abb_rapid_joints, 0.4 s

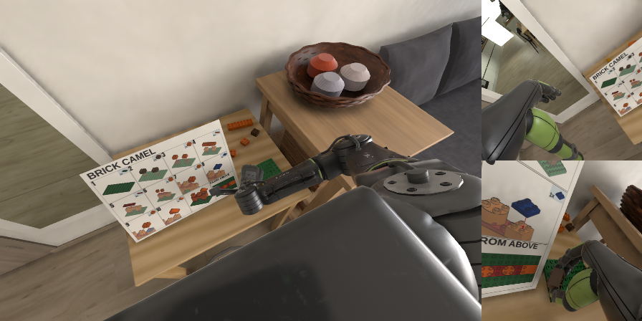R joints 38 40 -95 114 -6 -97 119, 365 -191 759, 16 -9 -98, 83 -53 18, 27, tips 15 24 124, 24 66 125, 6 66 125, -10 40 59, -21 40 54. L joints 59 116 -17 139 112 -78 38, 266 333 1215, 0 0 -100, -100 0 0, 96, tips 15 12 123, 21 -106 124, 4 -106 125, -13 -107 122, -28 -104 102. Torso joints 470. Base. Head -26 58. Camera 83 -29 1424, 48 -23 -85, -44 -90 0
T_ROB_R: MoveAbsJ [38.1,39.8,-95.1,113.9,-5.9,-97.5,119.3], vmax, fine, tool0;
T_ROB_R: g_MoveTo 26.6;
T_ROB_R: Set_thumb [14.9,24.3,124.1];
T_ROB_R: Set_index [23.9,65.6,125.3];
T_ROB_R: Set_middle [6.1,66.0,124.8];
T_ROB_R: Set_ring [-9.6,40.1,59.0];
T_ROB_R: Set_little [-21.3,39.6,53.9];
T_ROB_L: MoveAbsJ [59.3,115.6,-16.5,138.5,111.6,-77.5,37.5], vmax, fine, tool0;
T_ROB_L: g_MoveTo 96.0;
T_ROB_L: Set_thumb [15.0,12.0,123.1];
T_ROB_L: Set_index [21.1,-105.6,124.2];
T_ROB_L: Set_middle [4.0,-106.2,125.3];
T_ROB_L: Set_ring [-12.6,-106.9,121.5];
T_ROB_L: Set_little [-28.2,-104.4,102.2];
Set_torso [469.5];
Set_base [0.0,0.0,0.0];
Set_head [-25.9,57.8];

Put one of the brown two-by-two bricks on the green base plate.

T_ROB_R: MoveAbsJ [37.9,40.3,-95.3,114.5,-6.4,-96.6,119.5], vmax, fine, tool0;
T_ROB_R: g_MoveTo 11.8;
T_ROB_R: Set_thumb [16.8,43.4,119.2];
T_ROB_R: Set_index [22.8,56.8,122.8];
T_ROB_R: Set_middle [5.7,58.2,121.7];
T_ROB_R: Set_ring [-10.1,41.5,56.7];
T_ROB_R: Set_little [-21.5,41.6,51.3];
Set_base [0.0,0.1,0.0];
